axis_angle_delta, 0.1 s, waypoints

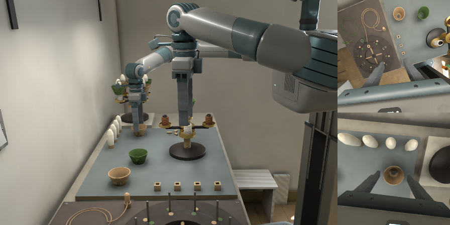R 698 -271 68, 0 0 -100, -26 -97 0, 99. L 594 299 295, 0 0 -100, -36 -93 0, 70. Base. Camera 760 1056 564, -15 -94 -31, -99 17 -3

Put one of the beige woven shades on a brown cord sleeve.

right position: 0.0 0.0 -1.3; rotation: -0.02 -0.97 -0.24 0.2
left position: 0.0 0.1 0.0; rotation: -0.09 -0.64 0.76 0.6
base: 0.0 0.0 0.0
